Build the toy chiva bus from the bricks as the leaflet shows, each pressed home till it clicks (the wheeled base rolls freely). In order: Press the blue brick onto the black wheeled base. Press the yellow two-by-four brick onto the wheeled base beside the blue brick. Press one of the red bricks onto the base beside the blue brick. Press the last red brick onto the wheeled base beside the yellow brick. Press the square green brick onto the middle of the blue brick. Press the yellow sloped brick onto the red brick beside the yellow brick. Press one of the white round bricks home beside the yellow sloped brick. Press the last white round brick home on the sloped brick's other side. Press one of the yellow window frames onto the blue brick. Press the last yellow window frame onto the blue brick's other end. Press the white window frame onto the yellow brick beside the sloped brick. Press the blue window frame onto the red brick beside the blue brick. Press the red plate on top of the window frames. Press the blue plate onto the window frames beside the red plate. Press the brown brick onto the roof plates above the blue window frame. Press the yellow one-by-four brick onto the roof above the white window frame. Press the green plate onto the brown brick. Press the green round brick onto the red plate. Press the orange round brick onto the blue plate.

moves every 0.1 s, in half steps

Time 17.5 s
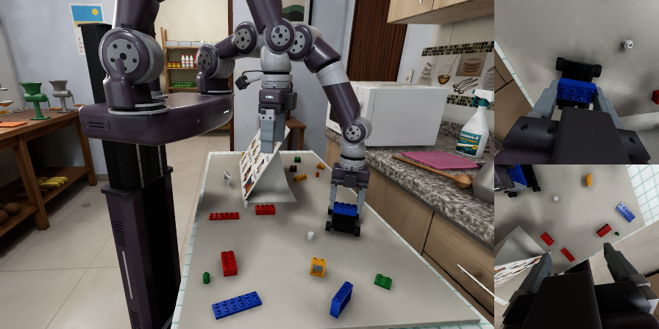C520 R515546399499600500464500407094e479429398 L572599417500600500406500535063e537486441

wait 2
L501506507
L503512513
L502514511
L500514506
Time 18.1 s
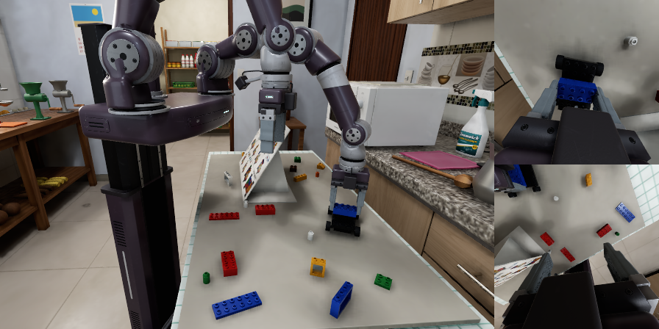C520 R515546399499600500464500407094e479429398 L573600419500600500406500535063e538488442

L498510501
L498506501
L498502501497500500500
hold
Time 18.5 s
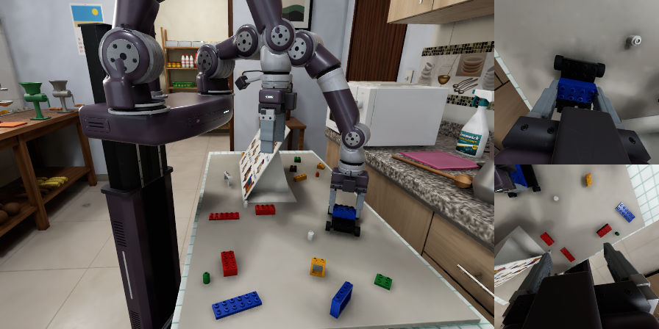C520 R515546399499600500464500407094e479429398 L573603419500600500406500535063e538489442

hold
hold
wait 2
L497500500
L497502500
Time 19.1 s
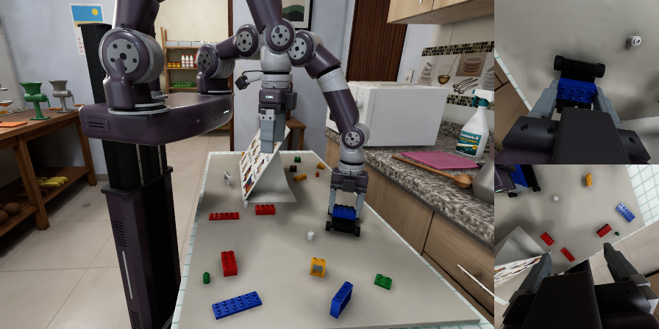C520 R515546399499600500464500407094e479429398 L573603419500600499406500535063e538489442

L498502501
L498502501
L498504501
hold
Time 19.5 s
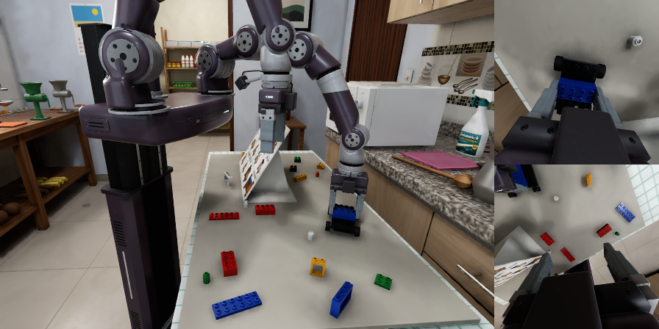C520 R515546399499600500464500407094e479429398 L573604419500600499406500535063e538490442

hold
L498506501
L498510501
L498514501
L498520501
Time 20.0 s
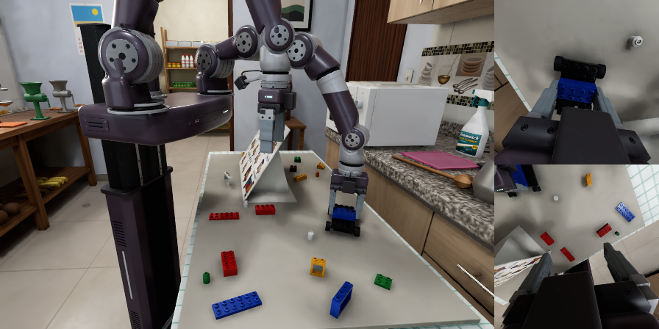C520 R515546399499600500464500407094e479429398 L573604419500600499406500535063e538491442

L498524501
L498522501
L498522501
hold
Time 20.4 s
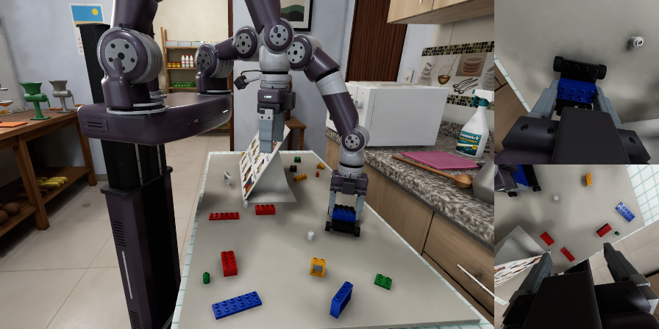C520 R515546399499600500464500407094e479429398 L573605419500600499406500535063e538492442

hold
hold
L498512504
L498504504
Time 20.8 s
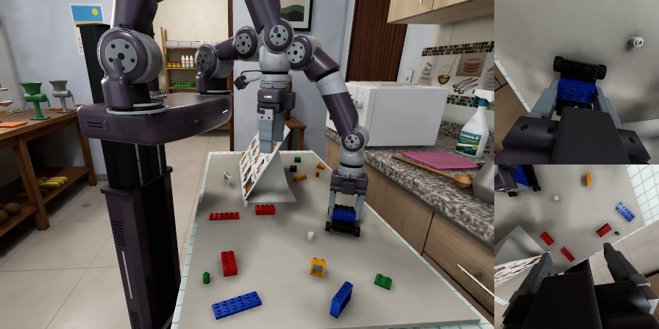C520 R515546399499600500464500407094e479429398 L573605419500600499406500535063e538492442

L500500503
L498498501502498499510
L498496501502498499509
L498496501500500500500
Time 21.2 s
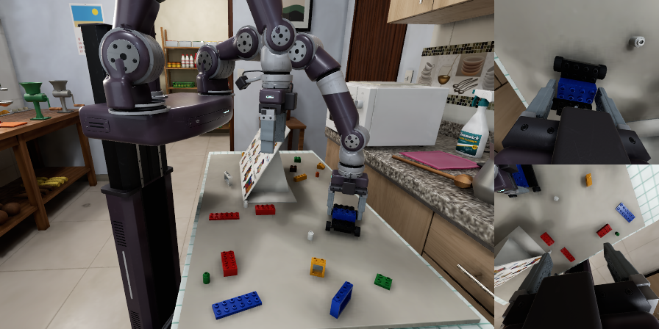C520 R515546399499600500464500407094e479429398 L573605419501600500406501534073e538491442

hold
hold
hold
L497474508
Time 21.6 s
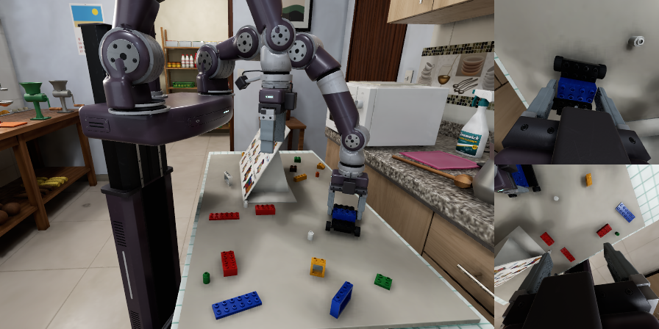C520 R515546399499600500464500407094e479429398 L573604419500600500406500534072e538491442

L497450524500498500506
L499456559500494500500
L500474595501490502500
L501486611501488502500
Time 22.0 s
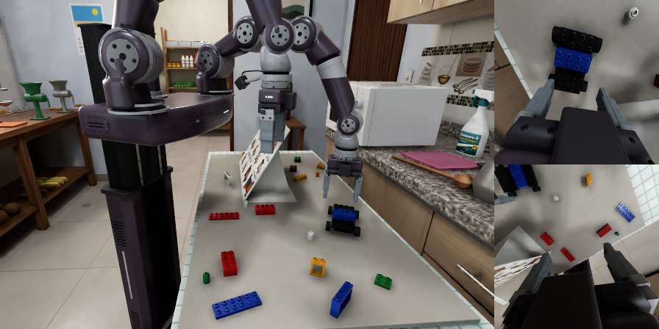C520 R515546399499600500464500407094e479429398 L573596434500600499404500529078e540480449

L500490613500490500500
L496492615502490499500
L490492614503490500500
L485494614501490502500
